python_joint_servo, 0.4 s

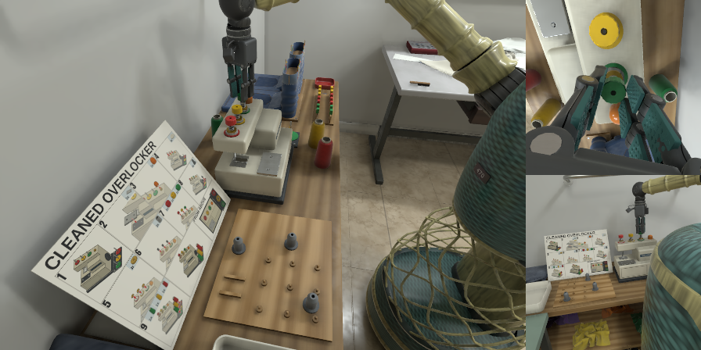R joints 129 30 52 79 -54 -83 -21, 850 -196 256, 0 0 -100, 84 -55 0, 27. Torso joints 470. Base. Camera 750 582 617, 4 -75 -66, -100 -5 0
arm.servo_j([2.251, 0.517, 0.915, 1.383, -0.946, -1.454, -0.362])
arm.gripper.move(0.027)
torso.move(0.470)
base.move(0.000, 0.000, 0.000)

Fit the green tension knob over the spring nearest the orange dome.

arm.servo_j([2.274, 0.500, 0.859, 1.388, -0.907, -1.417, -0.067])
arm.gripper.move(0.022)
